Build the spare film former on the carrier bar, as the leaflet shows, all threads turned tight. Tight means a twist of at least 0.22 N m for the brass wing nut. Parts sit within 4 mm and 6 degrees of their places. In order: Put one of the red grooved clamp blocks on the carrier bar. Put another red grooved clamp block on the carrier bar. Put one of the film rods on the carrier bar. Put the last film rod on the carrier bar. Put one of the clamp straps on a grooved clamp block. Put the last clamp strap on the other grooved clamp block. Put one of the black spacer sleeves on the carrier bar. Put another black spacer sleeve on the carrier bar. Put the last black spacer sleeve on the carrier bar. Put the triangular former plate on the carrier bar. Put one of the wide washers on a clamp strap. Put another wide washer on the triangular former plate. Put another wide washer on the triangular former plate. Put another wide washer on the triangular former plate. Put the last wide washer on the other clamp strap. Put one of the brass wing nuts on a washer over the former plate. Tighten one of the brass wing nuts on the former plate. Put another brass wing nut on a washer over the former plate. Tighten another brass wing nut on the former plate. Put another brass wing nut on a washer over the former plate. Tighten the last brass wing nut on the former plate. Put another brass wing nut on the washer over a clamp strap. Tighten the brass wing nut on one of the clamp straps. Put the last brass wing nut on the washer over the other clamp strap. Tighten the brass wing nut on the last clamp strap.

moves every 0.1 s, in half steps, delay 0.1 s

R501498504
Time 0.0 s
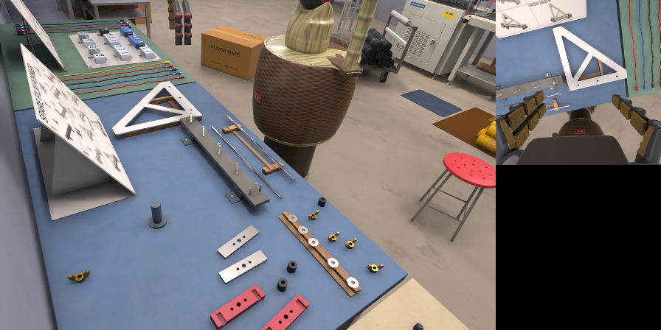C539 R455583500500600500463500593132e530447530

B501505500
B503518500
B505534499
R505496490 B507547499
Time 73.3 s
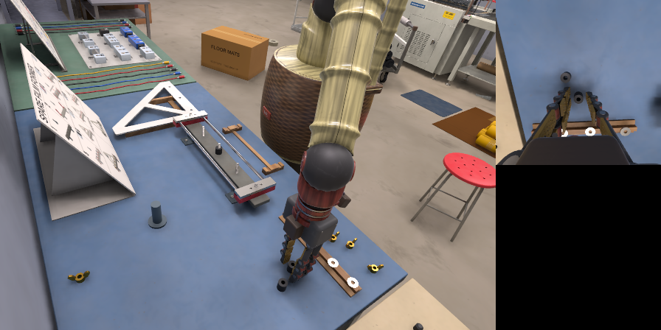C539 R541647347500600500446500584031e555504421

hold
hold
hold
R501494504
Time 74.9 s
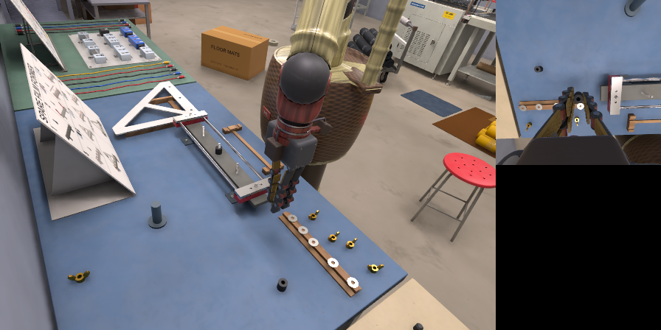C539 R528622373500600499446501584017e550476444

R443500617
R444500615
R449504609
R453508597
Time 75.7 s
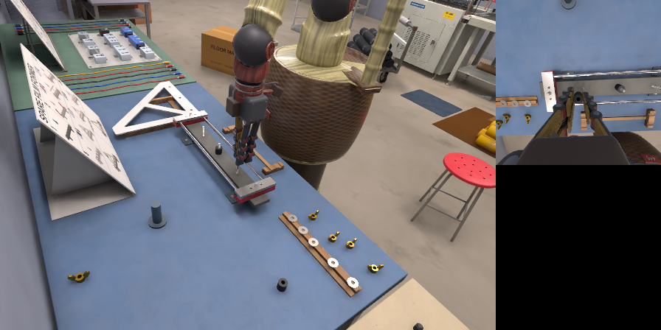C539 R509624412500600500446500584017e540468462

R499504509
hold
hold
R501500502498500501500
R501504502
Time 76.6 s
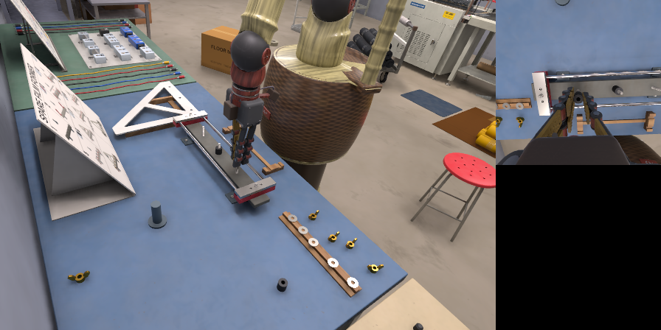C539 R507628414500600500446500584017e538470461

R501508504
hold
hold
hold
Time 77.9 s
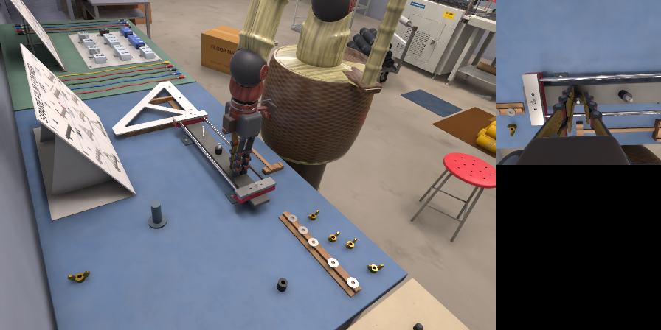C539 R507637414499600499445500584017e535476457

hold
hold
R503494501500500500506
R503476501
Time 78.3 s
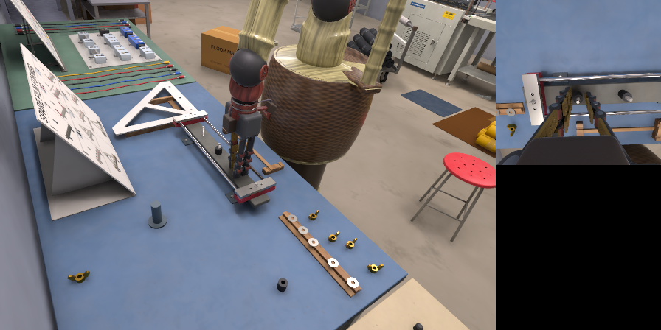C539 R507637414500600499445500584028e535476457

R503456497
R514440466
R526438429
R537454394
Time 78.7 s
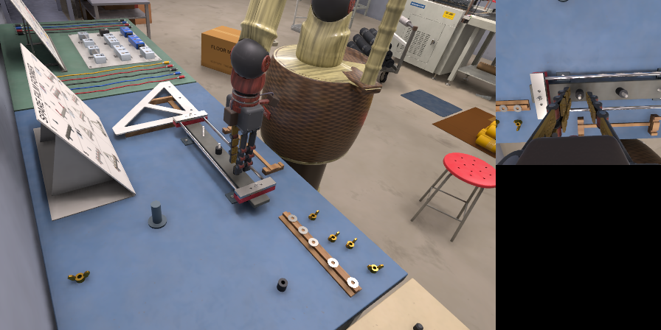C539 R508630412500600499445500584033e538472459

R543474379
R545490374
R545494374
R545496374
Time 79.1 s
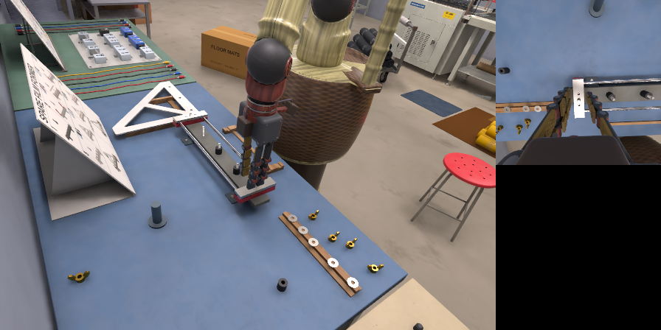C539 R516624388499600500445499584034e544474450

R545498374
R545500374
R545506374
R545520379
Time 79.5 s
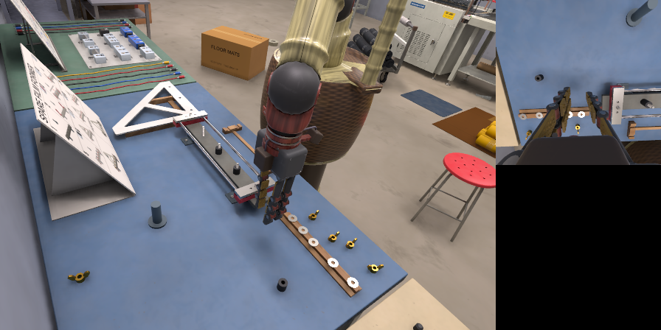C539 R525624363499600501446499584033e549483436

R542538388
R530556416
R520566447
R509558478
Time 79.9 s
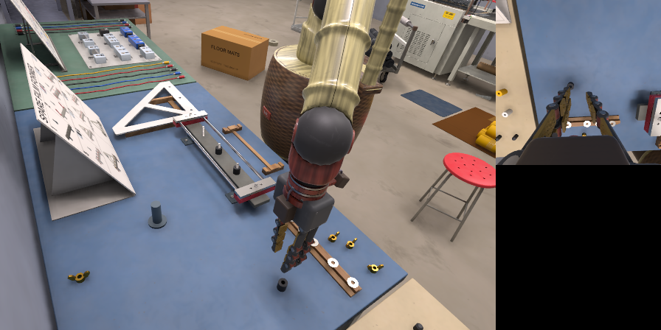C539 R533631340500600501445499584034e552499423

R504538494
R500516500
hold
hold
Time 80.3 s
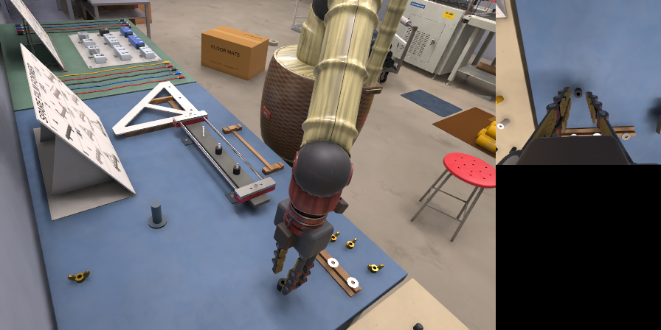C539 R534640336500600500445500584033e552507419

hold
R501508504
R501518504
R501524504
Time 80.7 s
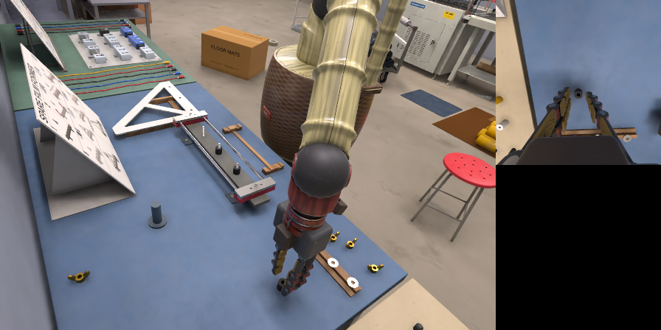C539 R534642336500600500445500584034e552508419

R501522502
R501516504
R502512506500502500476
hold
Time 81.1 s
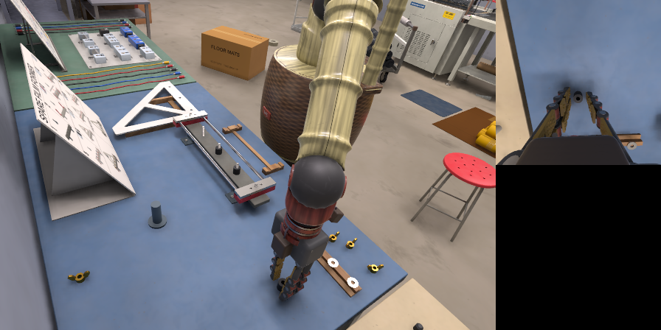C539 R534647336500600500445500584033e552511418

hold
hold
R501496502
hold
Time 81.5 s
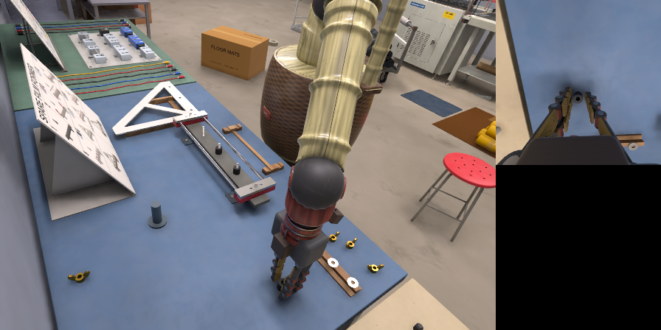C539 R534647336500600500446500584025e552512417

hold
hold
hold
hold
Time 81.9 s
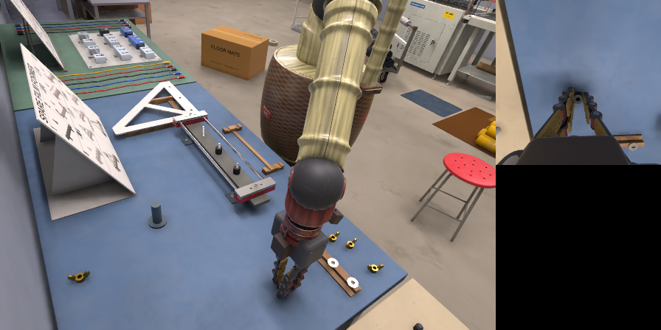C539 R534647336500600500446500584017e552512417

R501494504
R501486504
R501472504
R497448510
R495426521
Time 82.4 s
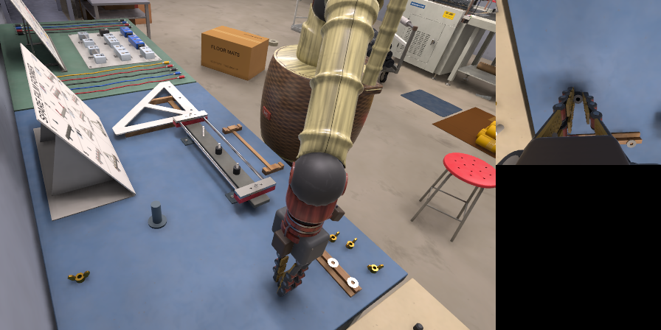C539 R534644336500600499446500584017e552510418

R484408539
R474406560
R463420583
R454440600
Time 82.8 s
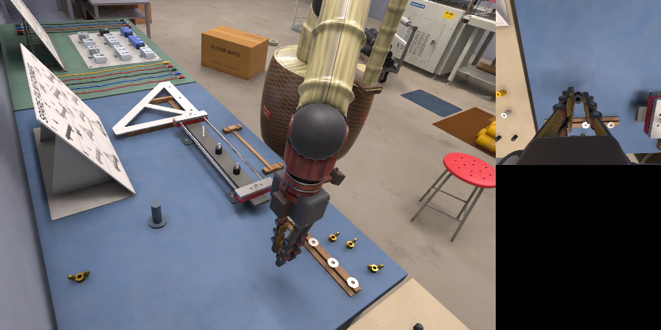C539 R530627345500600498446501584017e551496426

R449464615
R446480620
R445492623
R445496623
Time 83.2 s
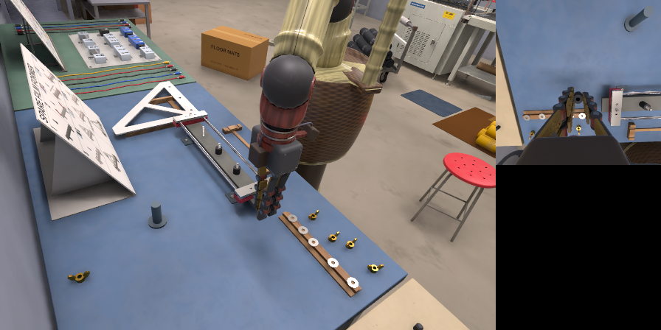C539 R520621367500600499446501584017e547481439

R446496625
R446496625
R446496625
R445498623
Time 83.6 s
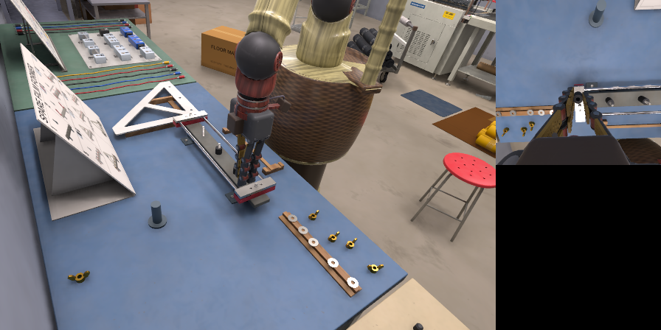C539 R509621392500600499446501584017e541473452

R446498625
R444498625
R444498625
R445498623
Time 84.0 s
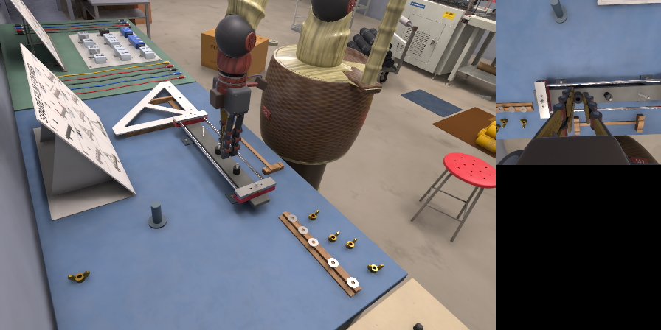C539 R498621416500600499446501584017e536468465

R445498623
R446500620501498502500
R450504613
R455510602503500501500
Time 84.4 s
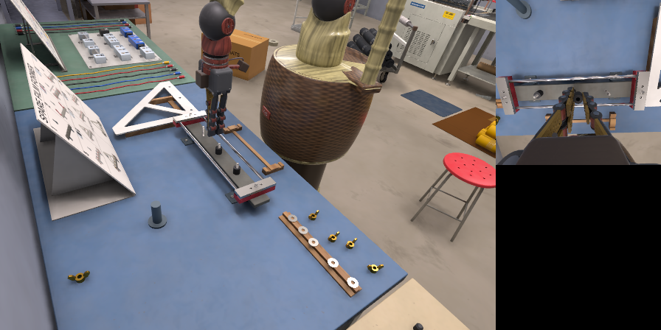C539 R487622440500600498445502584017e531464477

R464514580e463506521
R473516558
R484514533
R492512520
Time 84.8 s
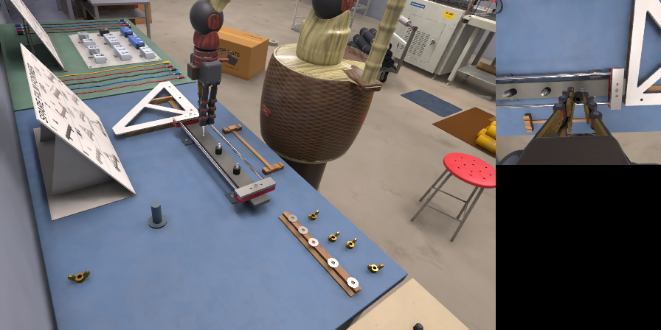C539 R481625455500600499446501584017e525465484

R497504510
hold
hold
hold
R501502502
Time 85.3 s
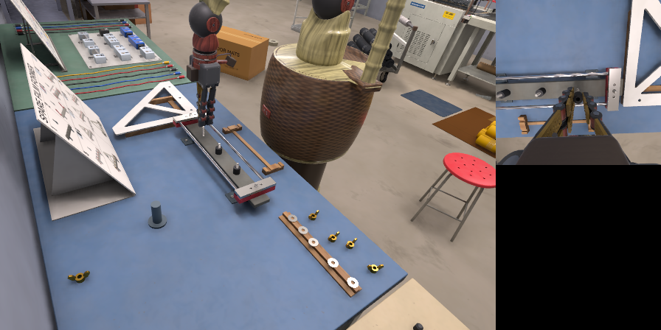C539 R480626456500600500446500584017e523466484

R501506502
R503508501
R503508501
R503510503
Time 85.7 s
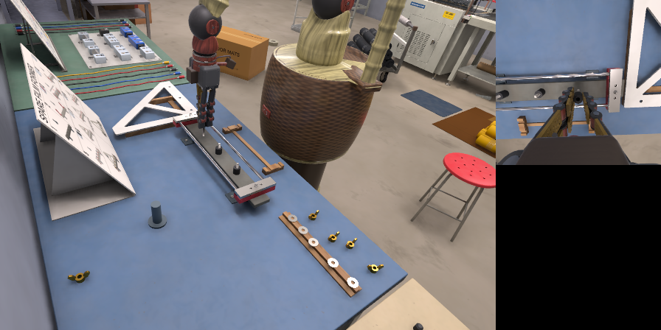C539 R480628456500600500446500584017e522467483

R501510504
R501506504
hold
hold
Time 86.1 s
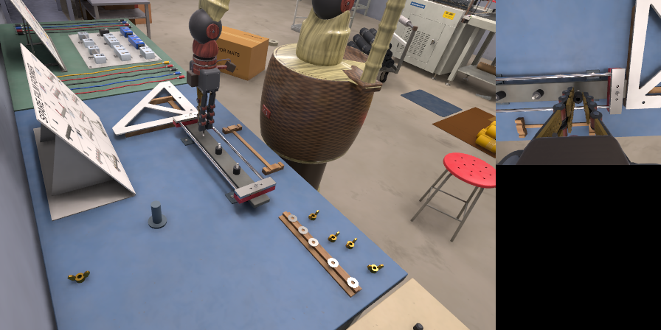C539 R480630456500600500446500584017e521468482

hold
R501508502
R501520502
R501528504
R501524504
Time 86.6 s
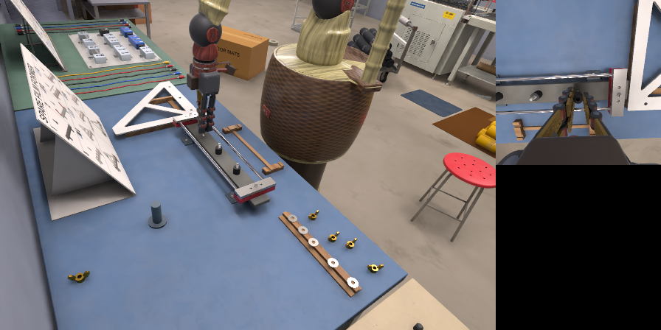C539 R480633456500600500446500584017e520470482

R501518504
R501510502498500501511
hold
hold
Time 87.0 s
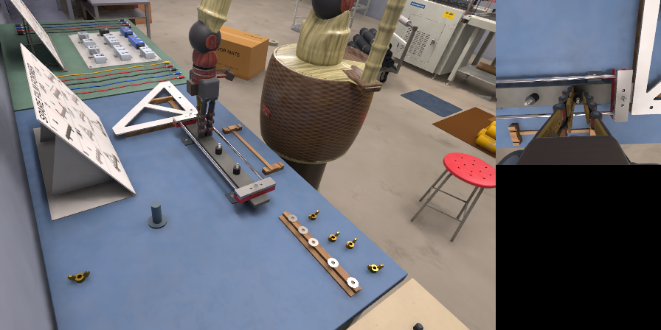C539 R480637456500600499446500584017e517473480

hold
hold
hold
R503494503
R503480503
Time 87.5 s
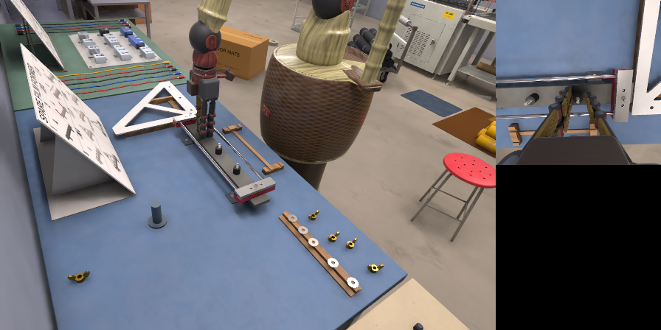C539 R480637456500600499446500584028e517473480

R499462504500500500512
R481446519500502500500
R463442540500508500500
R438458566500522500500
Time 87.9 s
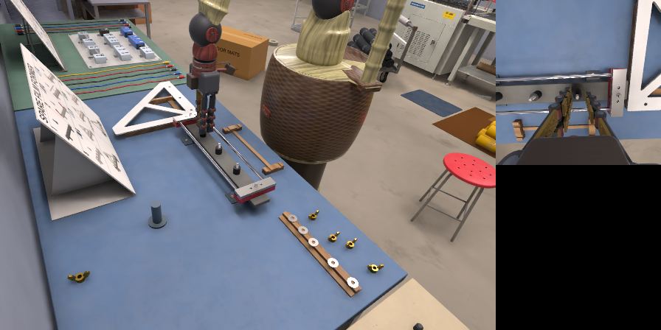C539 R479631457500600499446500584028e520469483

R421482584500536500500
R411498592502546499500
R409498593502552499500
R409498593503554501500
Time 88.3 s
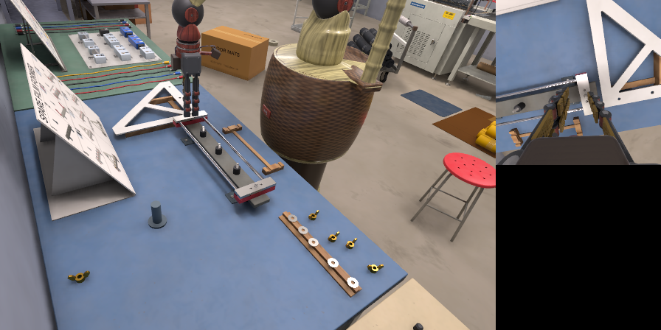C539 R465626472500600499465501594040e515467493

R414504595501554502500
R416514593501552502500
R420526587503550501500
R435542569503538501500
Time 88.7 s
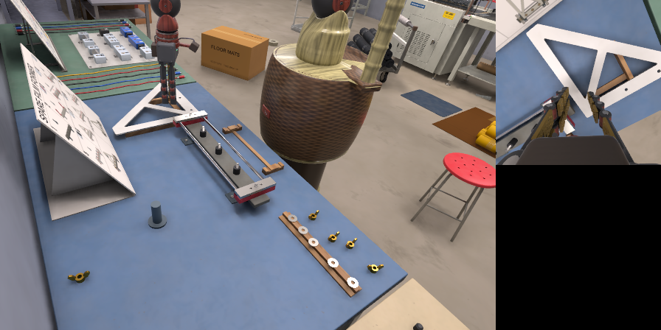C539 R447627491500600499501501600040e505471503

R457552547503524501500
R479546524501512502500
R493532511
R501516502501502504500
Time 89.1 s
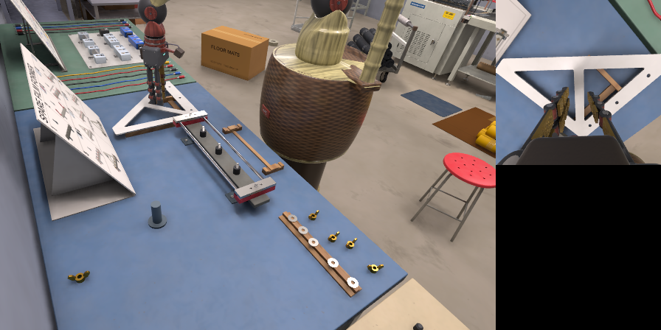C539 R437636501500600499520501598040e496480508

hold
hold
hold
hold
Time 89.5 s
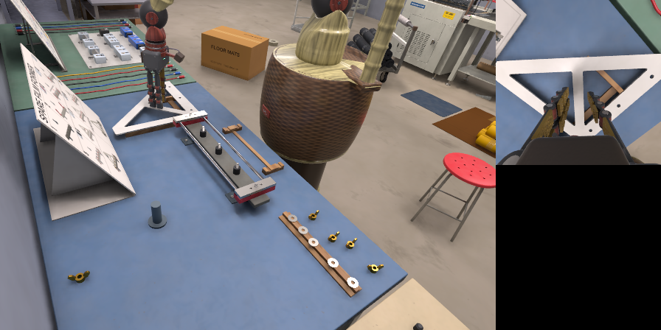C539 R437639502499600500521501598040e495482508

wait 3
R502496499
hold
hold
R504508499
R504520499
R504528499501500497500
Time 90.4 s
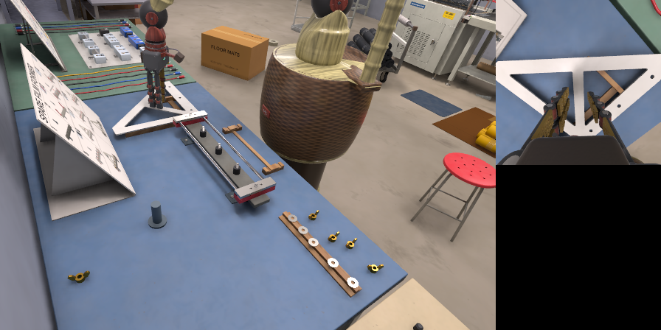C539 R437639501499600500521501598040e494482508

R500524500
R501518502
R503512501
hold
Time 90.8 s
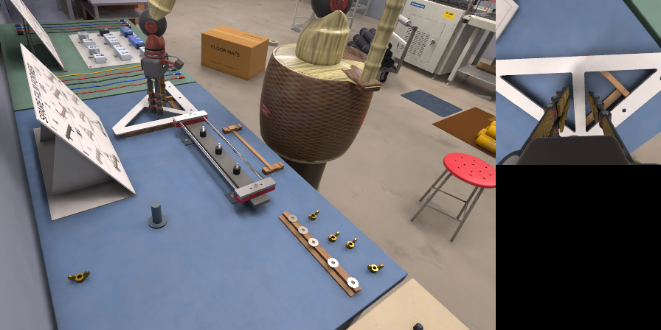C539 R437645501500600500521500598040e491486507

hold
hold
R503498501500500500474
hold
hold
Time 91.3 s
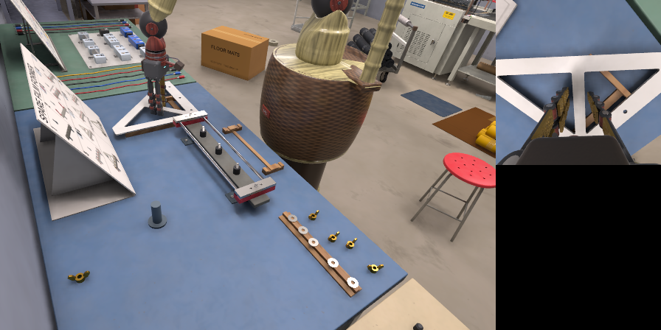C539 R437646501500600500521500598040e491487507

R502496499
hold
hold
hold
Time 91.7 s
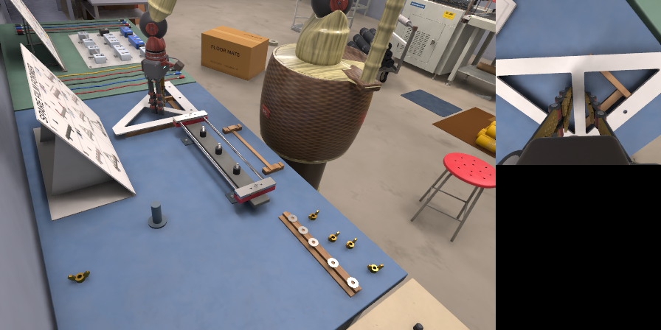C539 R437646501500600500521500598025e491487507

hold
hold
hold
R502492499
R502486499
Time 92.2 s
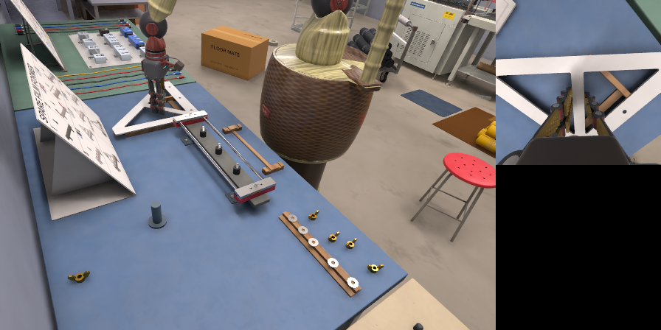C539 R437646501500600500521500598023e491487507

R502472499
R501450497
R505428490
R511410477
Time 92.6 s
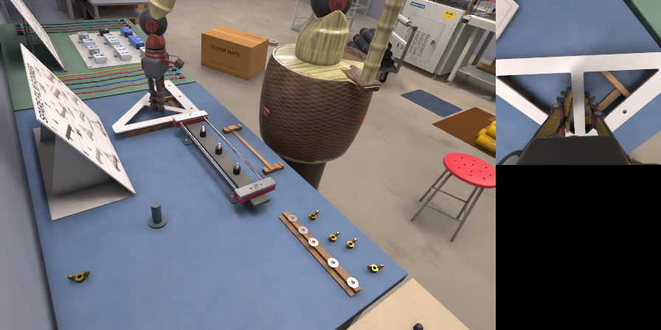C539 R437643501500600500521500598023e493484507

R522410459
R530422439
R539442423502500499500
R543458411
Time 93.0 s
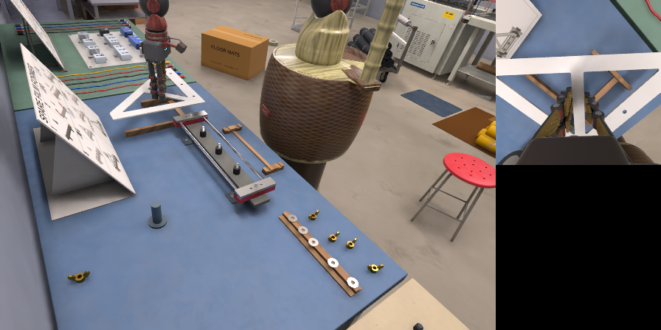C539 R441627494500600500521500598023e502473504

R546472406502498499500
R549482405502498499500
R549486405502498499500
R549488405502500499500
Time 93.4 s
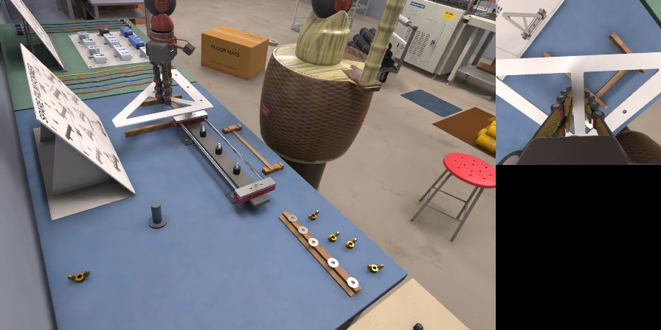C539 R449623475500600502521498598023e509469494

R548490405
R548492405
R548492405499498498500
R548492407502498499500
